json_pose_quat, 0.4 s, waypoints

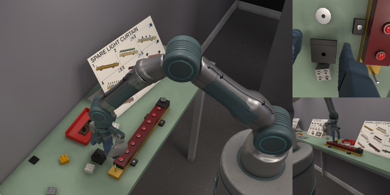R 596 148 58, 0 -1 -100, -96 28 0, 60. Base. Camera 75 899 1276, 30 -64 -71, -91 -42 0
{"arm": {"position": [0.596, 0.148, 0.058], "rotation": [0.006, 0.599, -0.801, 0.004], "gripper": 0.060}, "base": [0.000, 0.000, 0.000]}

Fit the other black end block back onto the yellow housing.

{"arm": {"position": [0.600, 0.168, 0.054], "rotation": [0.005, 0.678, -0.735, 0.003]}}
